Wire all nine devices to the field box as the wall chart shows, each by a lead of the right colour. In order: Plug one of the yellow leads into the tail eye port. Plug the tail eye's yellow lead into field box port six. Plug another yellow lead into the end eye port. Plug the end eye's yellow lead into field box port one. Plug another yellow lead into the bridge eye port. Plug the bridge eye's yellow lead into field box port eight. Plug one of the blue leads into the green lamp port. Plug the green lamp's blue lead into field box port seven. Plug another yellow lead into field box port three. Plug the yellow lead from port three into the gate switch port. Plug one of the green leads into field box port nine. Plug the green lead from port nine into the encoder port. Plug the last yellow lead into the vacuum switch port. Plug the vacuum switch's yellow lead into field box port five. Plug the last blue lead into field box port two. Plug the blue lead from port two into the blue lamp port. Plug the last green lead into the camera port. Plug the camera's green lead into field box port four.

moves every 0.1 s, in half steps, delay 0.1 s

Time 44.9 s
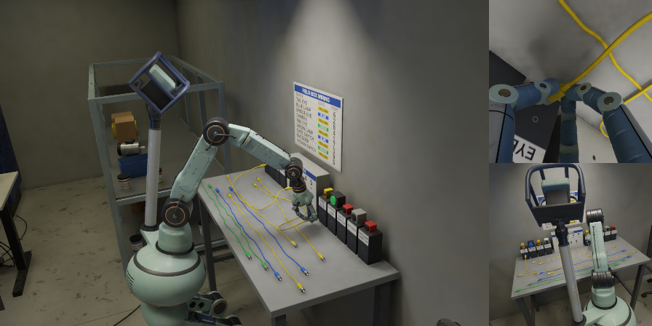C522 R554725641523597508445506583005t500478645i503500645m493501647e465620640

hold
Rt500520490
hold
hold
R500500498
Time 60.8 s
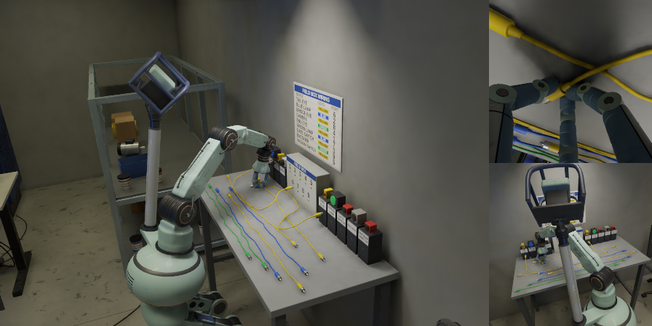C522 R503734751476597500525506403006t500476645i503500645m493500646e468643687

Rt500524487i470484471m534485470
Rt500507496i483491486m520493486
Rt500484500i506505502m498505501
Rt500482500
Rt500481499m499505501
Rt500496500i505507503m500505501
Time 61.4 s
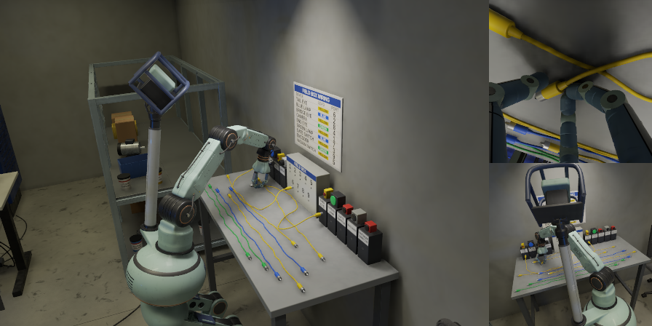C522 R503734751476597500525506403021t500459645i505501645m491502646e468643687

Rt500507501i508510504m500506501
Rt500511501i511513505m500508501
Ri514514506m500508501
Rt500504500i515514507m500505500
R500506498i515511507m500499500
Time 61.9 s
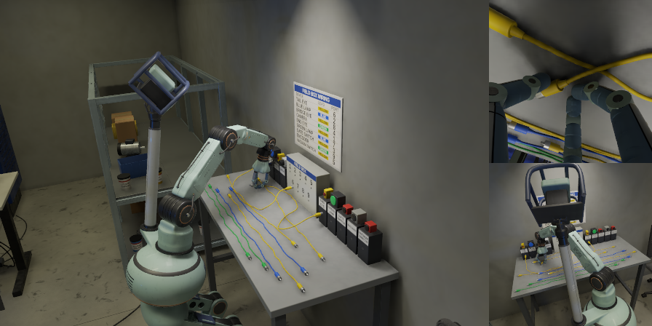C522 R503734751476597500525506403022t500467646i507507645m492511647e468642687

Ri514508506m500495499
Ri513505506m500494500
Ri513502506
Ri512500505m500498500
R500506500i512499505
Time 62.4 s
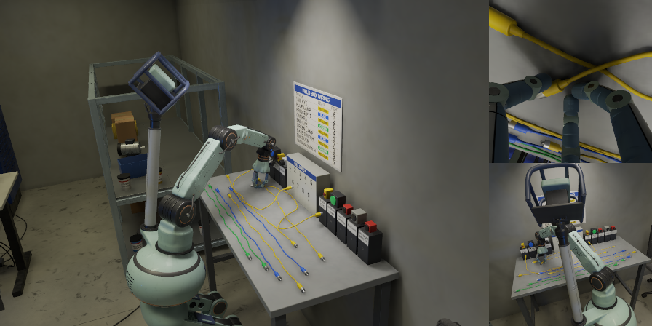C522 R503733750476597500525506403018t500468646i508505646m491505647e468642686

R500500500500506500500i512499505
R498490500500514500500
R498480500498522500500i510502504
R498470498498526500500i503504502
R498462498500528500500i494502498
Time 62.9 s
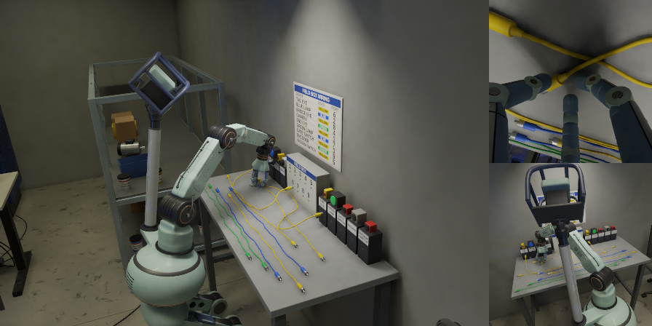C522 R503729750477597503511505401025t500468646i518505651m491505647e466639684

R496464497500528502500t500499501i491500497
R496472497500522502500i492499497
R498482500500516500500t500499501i495499498
R500490500500508500500t500499500
hold
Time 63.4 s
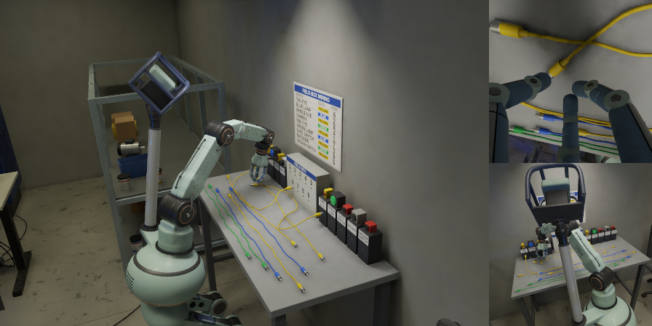C522 R502723750477597507493505400020t500467647i509505647m491505647e465635681

R500500500i500500499
hold
hold
hold
R497508504500508500500
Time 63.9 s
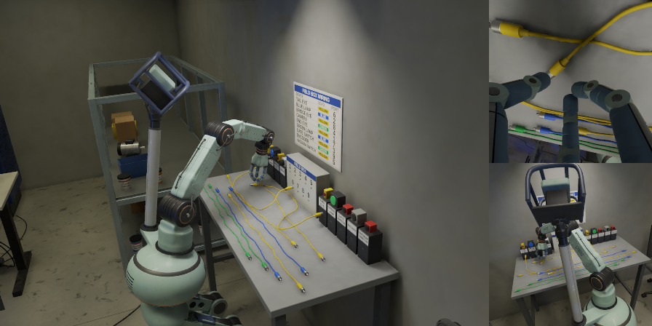C522 R502723750477597507493505400020t500466646i509505646m491505647e465635681

R495516505500516500500
R491524509500522500500
R488530511500526500500
R491534509502522500500
R495536505502514500500
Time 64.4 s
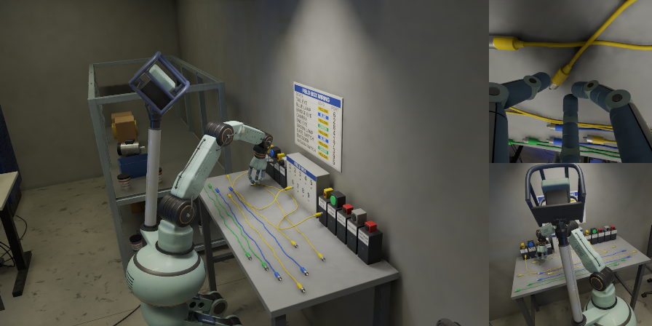C522 R500729752479597511474506404020t500466646i509505646m491505647e464635682

R498534502500508500500
R500530502
R500518500
Ri504502503
Ri506504505
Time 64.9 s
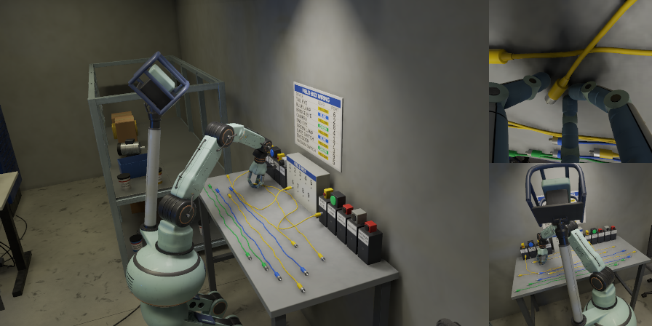C522 R500734752479597512471506405017t500466646i505503645m491504646e465636682

Ri507505505m501502501
Rt500505500i499500502m504499500
Rm505498500
Ri499499502
Rt500505500i499500501m505498499
Ri499500501m505498499
Rt500505500
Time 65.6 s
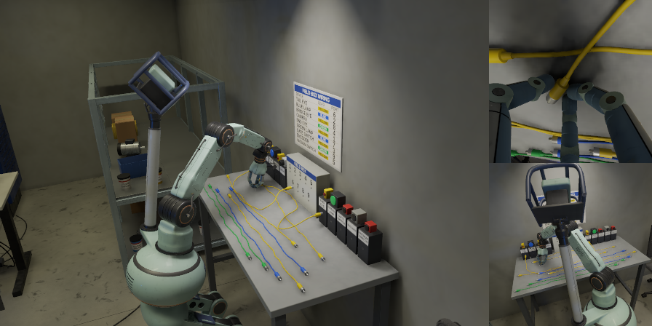C522 R500734752479597512471506405011t500472647i504501646m491503647e465636682

Rt500511496i487493492m516492490
Rt500522489i474486478m530485476
Rt500530482i466481464m538480462
hold
R500510502
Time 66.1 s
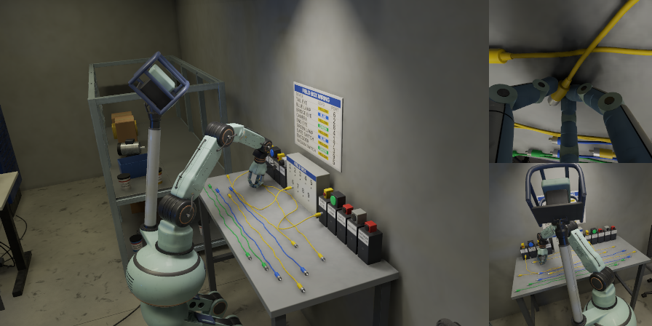C522 R499734752479597512471506405006t500477645i502501645m493501646e465637682

R502496502
R502484500500498498500
R504480499500490498500t500525487i469482469m535482468
R506486497500480500500t500520490i474485477m530485476
R512496498500472500500t500519491i475486478m529486477
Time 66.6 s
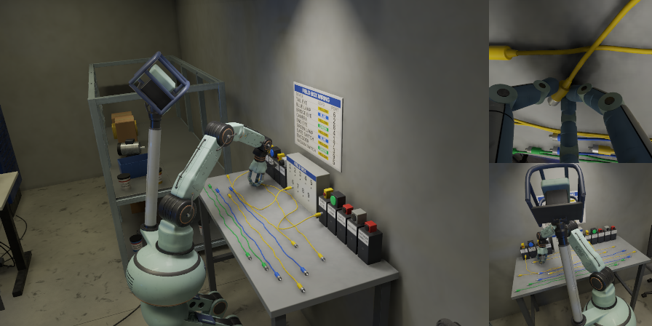C522 R500731752479597511476506403006t500477645i502501645m493501646e465636682

R514500498500466500500
R514500498500462500500
R516502500498462502500t500521489i473485476m531485474
R520502503495462503500t500524487i470483472m534483470
R522504503493460505500t500523488i471484473m533484471
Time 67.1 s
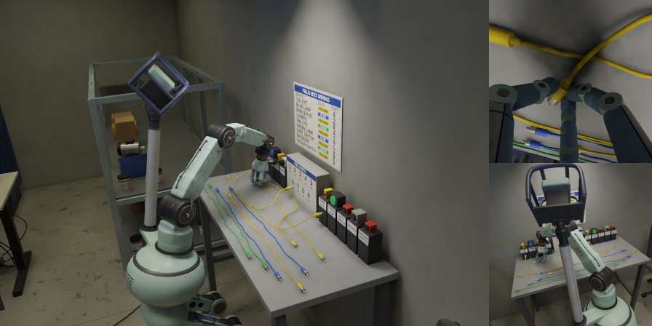C522 R503731751480598507506509401006t500477645i502501645m493501646e466639684

R518510502493462507500t500524487i470483472m534483470
R512516502491470509500t500527485i468482467m536482466
R508524503491482509500t500528484i467481465m538481463
R503530505
R501530504
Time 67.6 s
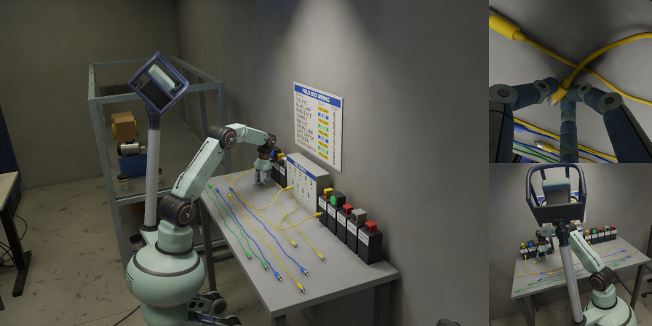C522 R507731751482598504530509405006t500477645i502501645m493501646e467640685

R501526504486496516500
hold
hold
Rt500510495i480489484m523490483
Rt500484500i506504502m498504501
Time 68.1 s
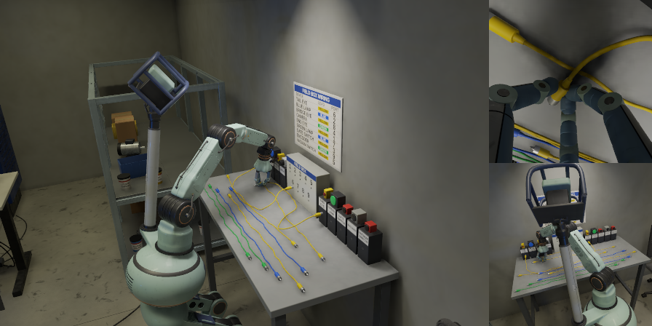C522 R507732751483598506531511406006t500476645i502501645m493501646e467640684

Rt500483499
Rt500483499
Rt500496501m500502500
Rt500504502
Rt500507502
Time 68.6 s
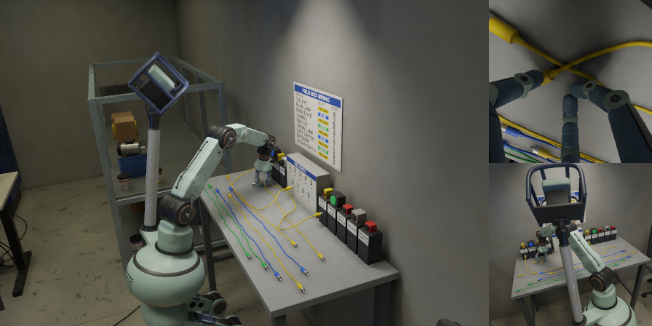C522 R507732751483598506531511406023t500461646i508505647m492505647e467640684

Rt500505501
Rt500504501
Rt500506500
Rt500507499
R500524502482498516500t500508499
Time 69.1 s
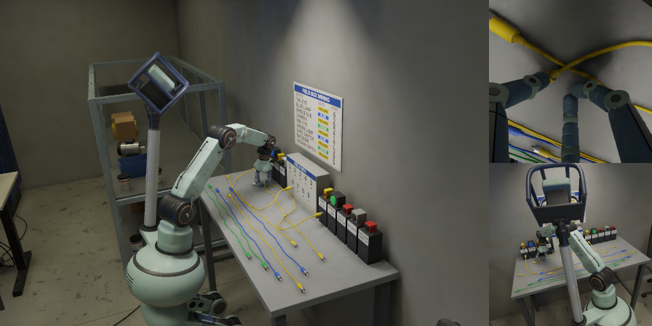C522 R507732751482598506531511405019t500466647i508505647m492505647e467640684

Rt500508498
hold
R502524500t500505498
R502520502482492516500t500501499
R504516503480484515500t500496501
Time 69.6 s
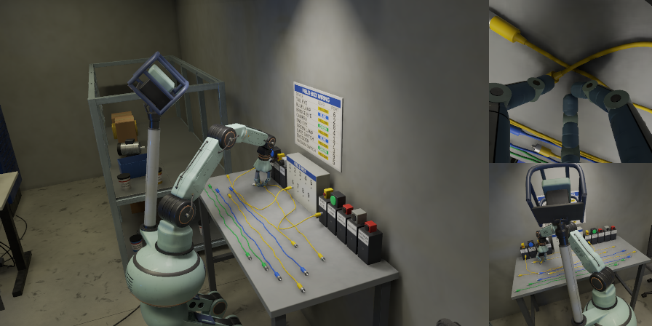C522 R507732751482598505532511406015t500472645i508505647m492505647e467640684

R503510506479478517500t500491502
R503504510479472519500t500491502
R503502505498500502500t500495501
hold
R500500500
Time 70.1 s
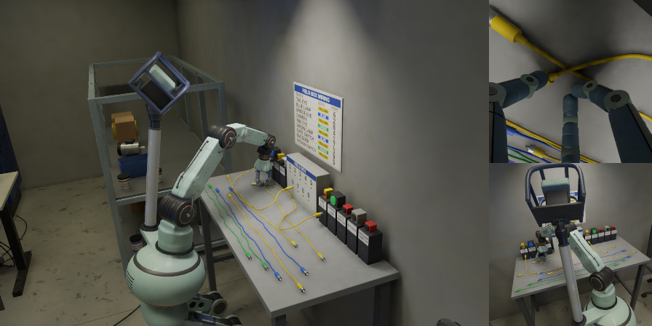C522 R508731752484599505536511407022t500463647i508505647m492505647e467640684

hold
hold
hold
R494498499496506501500
R490492497496512499500
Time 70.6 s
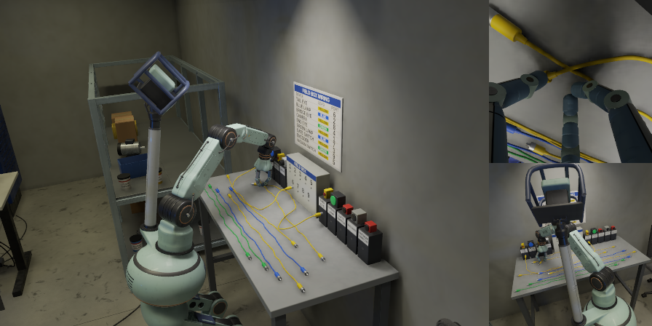C522 R507731751483598503535509407022t500463647i508505647m492505647e467640685

R486484498494518497500
R482482502495524495500
R480482511495528495500
R484484516495528495500
R487488520495528493500
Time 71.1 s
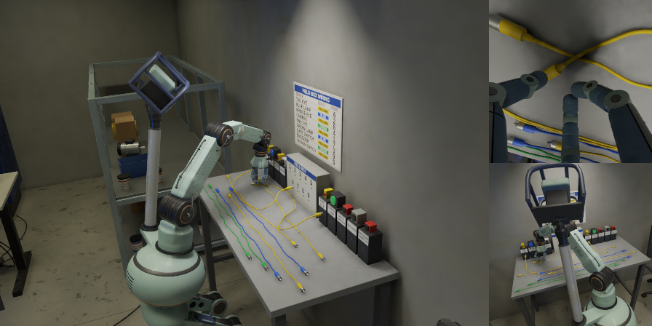C522 R503727753487599502514504401022t500463647i508505647m492505647e463637684

R487488518495526493500
R490490515497520495500
R492494511498514498500
R497498506498508498500
hold
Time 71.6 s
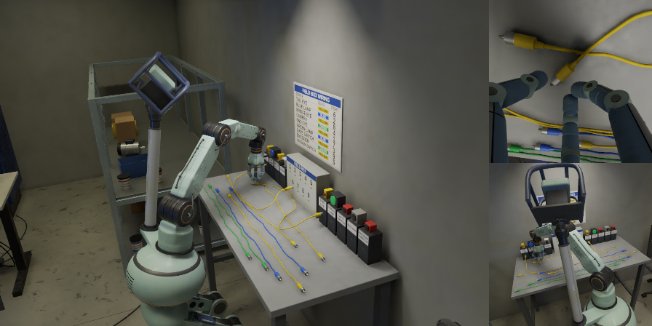C522 R501725756492600501497500400022t500463647i508505647m492505647e461637686

hold
hold
hold
R500500502
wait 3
R498516498
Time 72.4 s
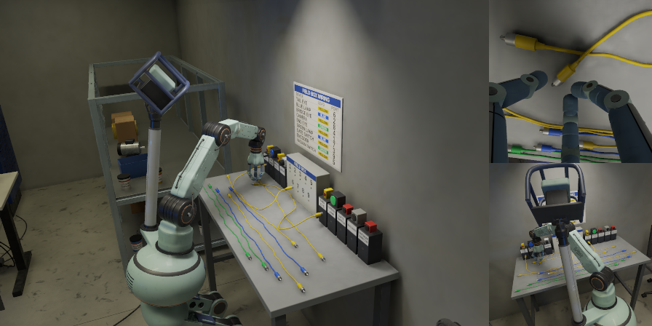C522 R501725757492600500497500400022t500463647i508505647m492505647e461637686

R499532496502498498500
R499538496
R498536498502500498500
R498534498
R500526500
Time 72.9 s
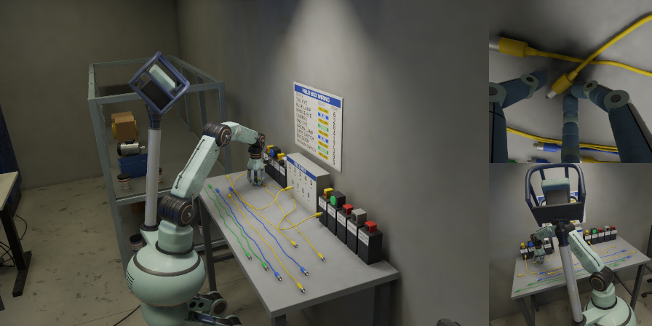C522 R500734756493600502498502400021t500463647i507504646m492505647e462638687

R500516500i502501501
hold
Ri501502501
hold
Rt500505500i498499501m503499501
hold
Rt500505500i498499501m503498501
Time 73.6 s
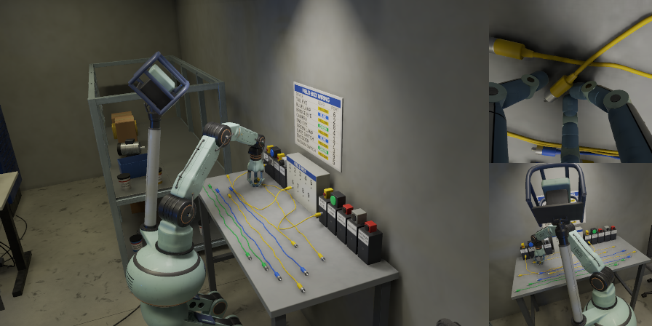C522 R500734756493600502498502400016t500466647i506503646m493504646e462638687

Rt500505500i497499501m504498500
Rt500505500
Rt500505500
Rt500506500
Rt500512495i485492490m516492490
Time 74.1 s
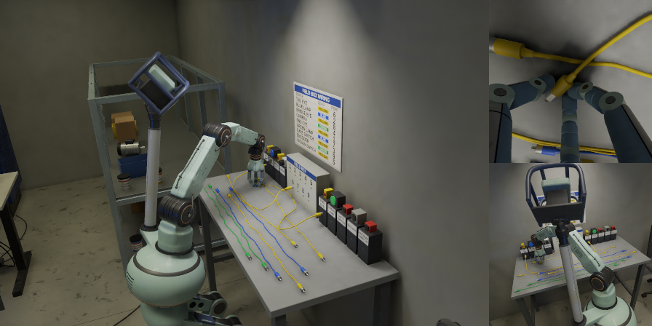C522 R501734756493600502498502400011t500472647i505502647m493503647e462638687

R500516502t500523489i472485476m529485476
R498506502t500531482i464480462m537480462
R494494499t500529484m536482464
R483488494500496500500t500529484m536482464
R471488488500492500500t500528484
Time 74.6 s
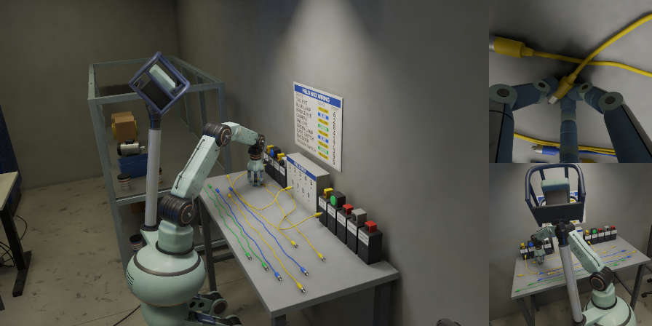C522 R499733755493600502499502400006t500477645i504501646m494500645e461636686

R462496485500490500500
R462502485500490500500
R471510488
R484514496500496502500
R494510499
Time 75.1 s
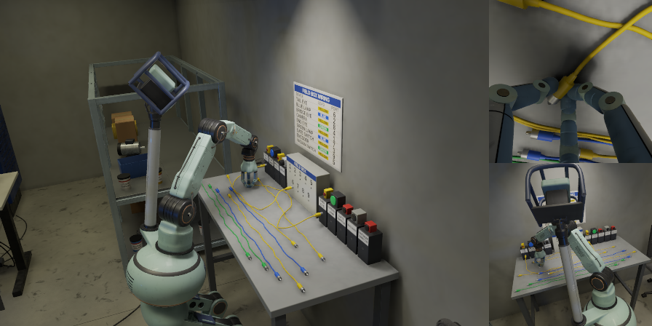C522 R491734752493600501506502400006t500477645i504501645m494500645e457632683

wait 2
Rt500491499i495498496m504500497
Rt500482499i505504501m497505501
Rt500482499
R500504500
Rt500503501i503504502m498505502
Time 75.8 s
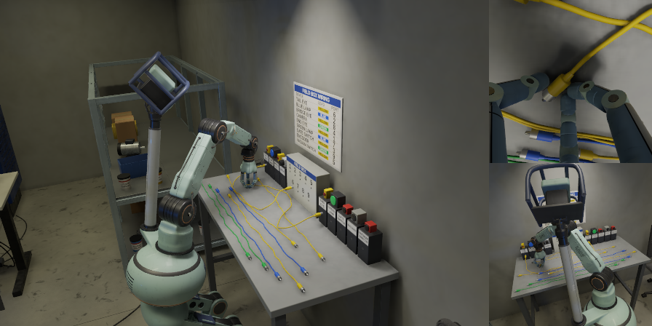C522 R491734752493600501506502400021t500460644i507502645m492502645e457632683

Rt500509502i505506504m497507503
Rt500509501i506508505m497509504
Ri508510505m496510504
Rt500502500i509510506m495508504
Ri510509505m495505503
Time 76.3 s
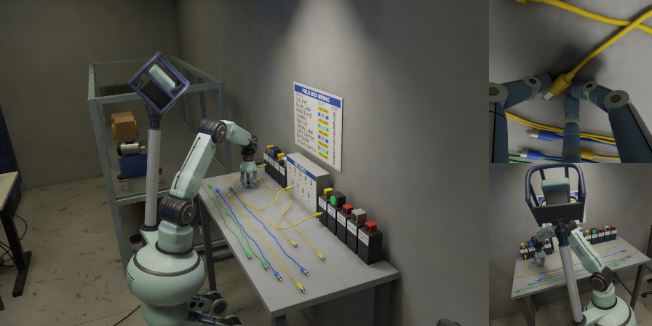C522 R491734752493600502506502400020t500467645i508506647m492508647e457632683

hold
hold
hold
hold
R504508499499500504500
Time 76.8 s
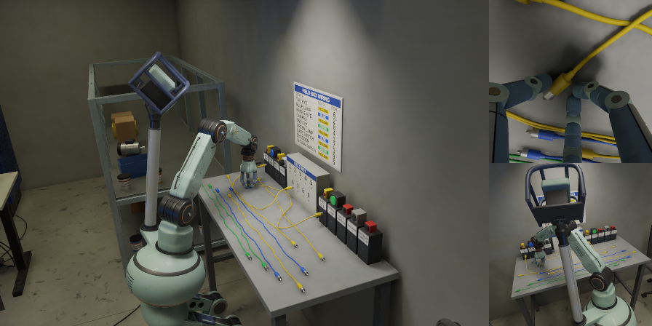C522 R491733752493600502506502400021t500468646i508507647m492509648e457632683

R508508497501500510500
R514508498502500516500
R516508498504500519500
R514508498502500518500
R512508498500500514500i502495499m504493496
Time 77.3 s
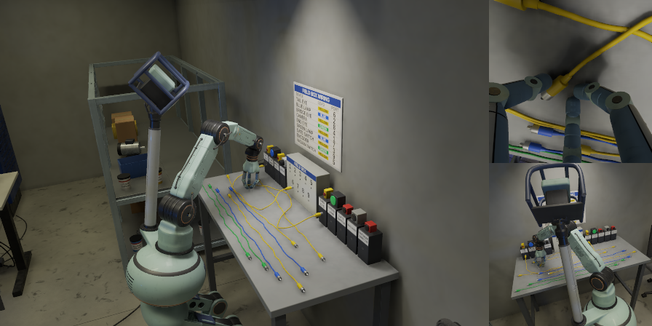C522 R493733752481598504506505400024t500468646i507509647m488511650e462636684

R508512499i504492499
R504516501i506489499m504494497
R500518500i509491502
R502520502i511497504
R502520502i510506506
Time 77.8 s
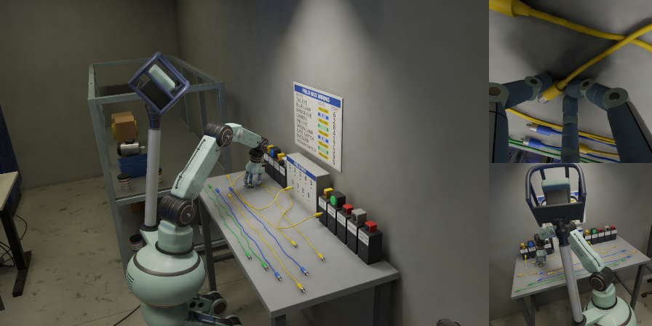C522 R493734751477597504506505400018t500468646i508497644m491504646e463637685

R502520502500500500500t500502500i509514507
Rt500504499i507521507
Rt500502499i509524507
Rt500499500i510525507
hold
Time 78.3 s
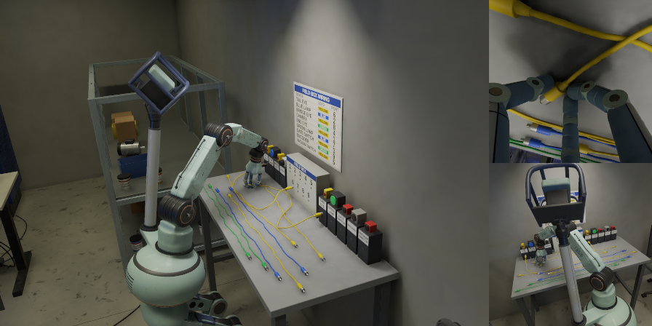C522 R494734752477597504506506400015t500471645i505505644m491506646e463637685

hold
R500522500
hold
hold
hold
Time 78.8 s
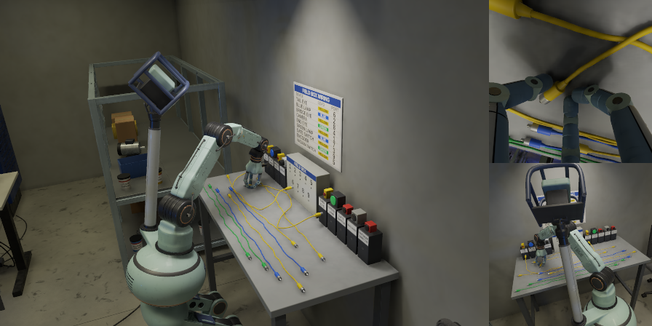C522 R494734752477597504506506400019t500469645i504509644m490506646e463637685

hold
hold
Rt500502501i502495502m504497500
hold
Rt500503501i502495502
Rt500504500i501496502m505499500
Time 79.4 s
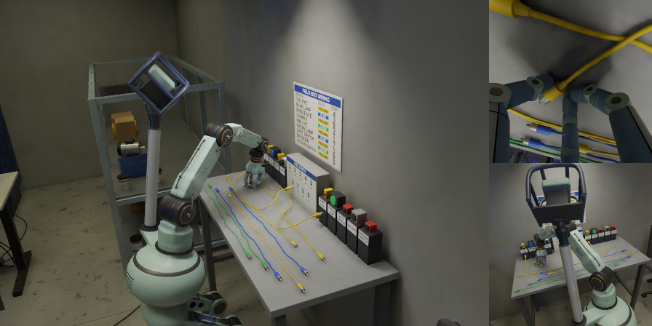C522 R494734751477597504506505400015t500470646i503505645m491504646e463637685

Rt500505500i500497502m505499500
Rt500505500
Rt500505500m501501500
Rt500505500
Rt500506498i495494497m511496495
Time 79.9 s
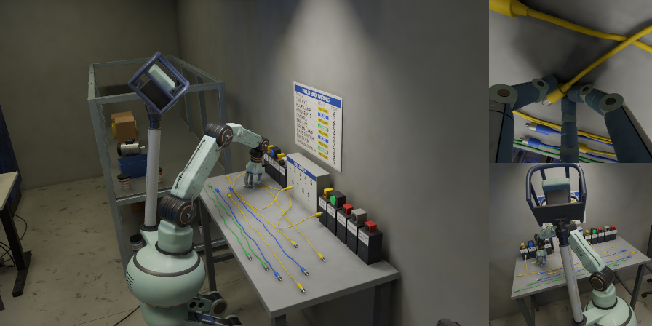C522 R494734751477597504506505400010t500476647i502504646m490504647e463637684

Rt500518492i481486484m525488483
R498520502t500528484i471480469m537481468
R498500500498494500500t500529482i468479465m538481464
R494478497498488500500
R493458493500484500500t500526485i471481470m536483468
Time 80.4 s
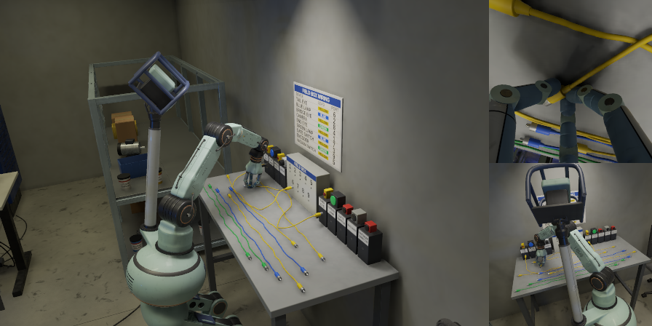C522 R493734752476597503509505401005t500479645i500502644m491501646e463636684

R493452489500478500500t500520490i477485478m531486477
R493464489500470500500t500519490i478485479m530487477
R491478491500466500500m530487477
R491484491498464500500
R491484489498462500500
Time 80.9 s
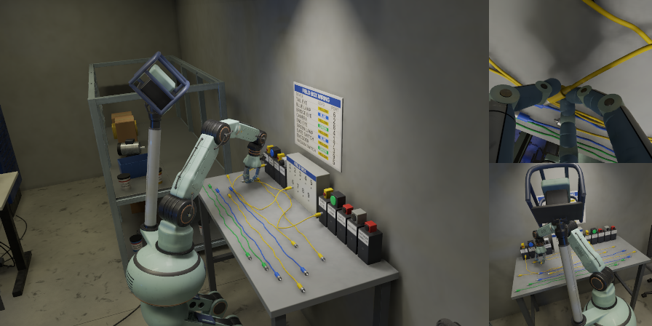C522 R491724749477597497534506406006t500479645i500502644m490501646e460633683

R491486489500462502500
R491486489500464502500
R492488487500464500500
R492488487498462500500
R494486487498462500500
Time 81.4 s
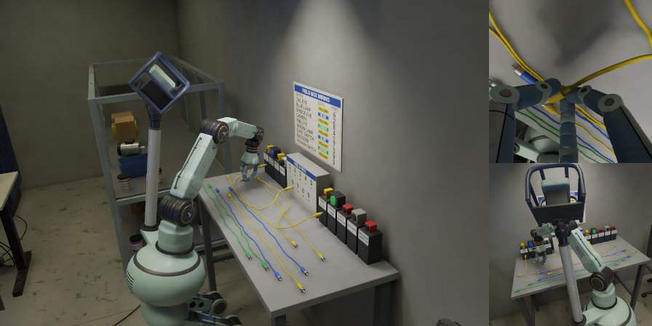C522 R489720745479597489565506424006t500479645i500502644m490501646e458632682

R496486487500464500500
R496486483500464500500
R498486484500462500500
R498488484498462500500
R498488484498462500500
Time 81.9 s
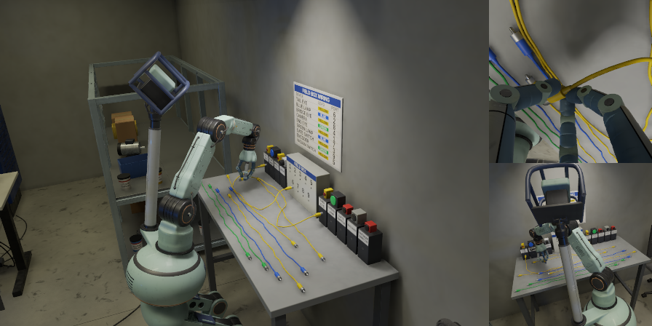C522 R488716741484597482587505451006t500479645i500502644m490501646e456629681

R500486482500464500500
R503486480500464500500
R503486480498462500500
R505486480498464500500
R505488480500464500500
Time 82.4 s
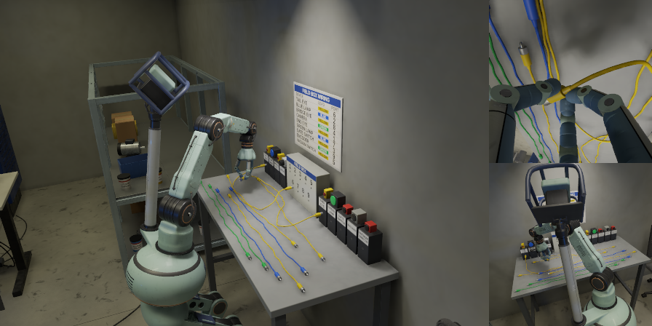C522 R489713736491597477599505485006t500479645i500502644m490501646e453626677

R505488478500462502500
R505486478500462500500
R505488478498464500500
R507488481498464500500
R507490481500464500500
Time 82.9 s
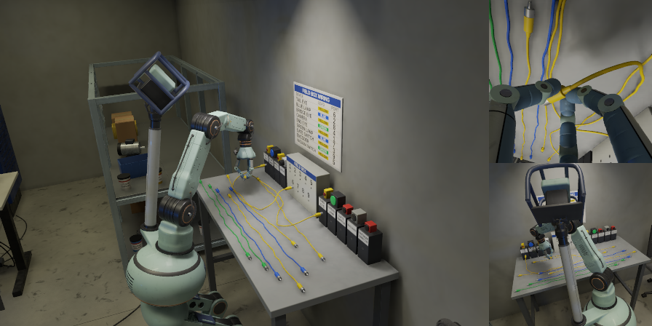C522 R490709730499597475598506519006t500479645i500502644m490501646e451622672

R509488481500462500500
R509488481500462500500
R510490483500464500500
R511492481498464500500
R512492484498464500500
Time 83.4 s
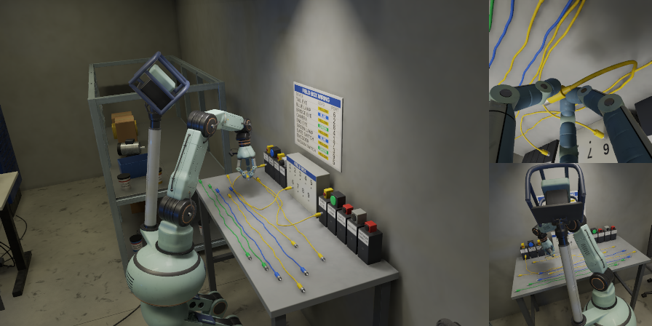C522 R493707725508597477585506552006t500479645i500502644m490501646e448618667

R514492484500462500500
R515492482500462500500
R515492482500464500500
R516492484500464500500
R516494486500464500500
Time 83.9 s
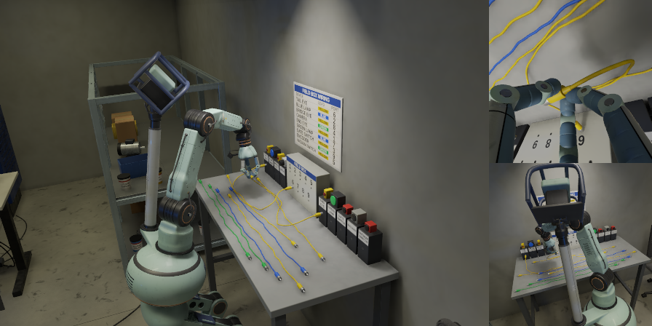C522 R497704720515597481562506578006t500479645i500502644m490501646e446615661

R518494486500462500500
R520494485500462500500
R520496485500462498500
R518496486500464498500
R518494486498464500500
